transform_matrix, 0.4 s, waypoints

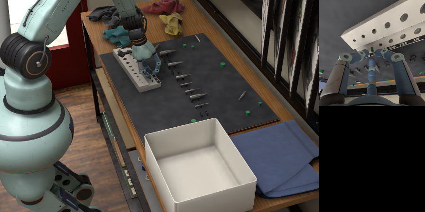R 440 198 66, 21 -7 -97, 77 63 12, 16, tips 0 -16 147, 15 8 147, -13 7 147. Base. Camera -39 -1324 1151, 25 74 -62, 94 -34 -3
matrix: -0.603 0.769 0.212 0.440 0.775 0.628 -0.071 0.198 -0.188 0.122 -0.975 0.066; gripper: 0.016; thumb: 0.000 -0.016 0.147; index: 0.015 0.008 0.147; middle: -0.013 0.007 0.147
base: 0.000 0.000 0.000

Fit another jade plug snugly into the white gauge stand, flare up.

matrix: -0.606 0.771 0.198 0.441 0.776 0.628 -0.069 0.198 -0.177 0.111 -0.978 0.075; thumb: 0.000 -0.016 0.146; index: 0.015 0.009 0.146; middle: -0.014 0.008 0.147
base: -0.001 0.000 0.000
